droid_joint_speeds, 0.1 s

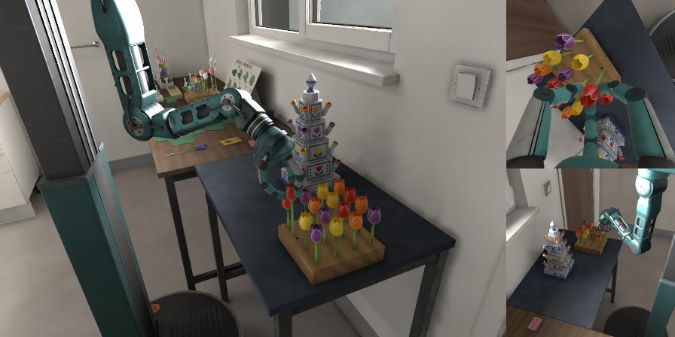R joints 32 -5 115 -21 -56 -143, 401 -233 192, 29 -15 -94, -44 86 -27, 26, tips 0 -21 152, 19 11 152, -18 10 152. Torso joints 845. Base. Camera 186 -881 608, 17 87 -46, 97 -23 -7

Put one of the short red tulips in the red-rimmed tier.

[-0.17, -0.32, 0.48, 0.12, -0.36, -0.24, 0.92, 0.000, 0.000, 0.000, 0.000, 0.000, 0.000, 0.000, 0.000, 0.000, 0.000, 0.000, 0.000, 0.00]
